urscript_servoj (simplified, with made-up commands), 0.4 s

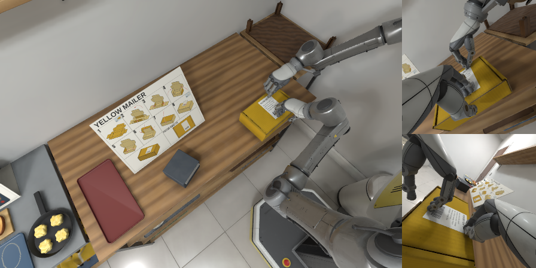R joints 62 53 -102 79 -5 29 65, 620 -147 86, 4 27 -96, 18 95 27, 0, tips 20 56 131, 23 63 137, 6 51 132, -12 55 131. L joints 26 0 -67 97 -16 -97 75, 490 -115 85, 6 0 -100, -100 -6 -6, 30, tips 15 -27 134, 25 -74 136, 7 -73 135, -11 -74 132. Torso joints 837. Base. Camera 311 451 916, 37 -22 -90, -59 -80 -5
right: servoj([1.0790, 0.9187, -1.7841, 1.3768, -0.0818, 0.5004, 1.1357])
right: rq_move(255)
right: set_thumb([0.020, 0.056, 0.131])
right: set_index([0.023, 0.063, 0.137])
right: set_middle([0.006, 0.051, 0.132])
right: set_ring([-0.012, 0.055, 0.131])
left: servoj([0.4625, -0.0065, -1.1685, 1.6986, -0.2750, -1.6946, 1.3175])
left: rq_move(181)
left: set_thumb([0.015, -0.027, 0.134])
left: set_index([0.025, -0.074, 0.136])
left: set_middle([0.007, -0.073, 0.135])
left: set_ring([-0.011, -0.074, 0.132])
set_torso([0.837])
set_base([0.000, 0.000, 0.0000])

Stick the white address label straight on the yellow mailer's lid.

right: servoj([1.1123, 0.9530, -1.7976, 1.4186, -0.0943, 0.4909, 1.1629])
right: rq_move(254)
right: set_thumb([0.018, 0.047, 0.132])
right: set_index([0.026, 0.057, 0.136])
right: set_middle([0.007, 0.056, 0.135])
right: set_ring([-0.012, 0.056, 0.131])
left: servoj([0.4684, -0.0073, -1.1541, 1.7494, -0.2713, -1.7405, 1.2882])
left: rq_move(179)
left: set_index([0.025, -0.075, 0.136])
left: set_middle([0.007, -0.074, 0.135])
left: set_ring([-0.011, -0.075, 0.132])
set_base([0.000, 0.000, 0.0002])
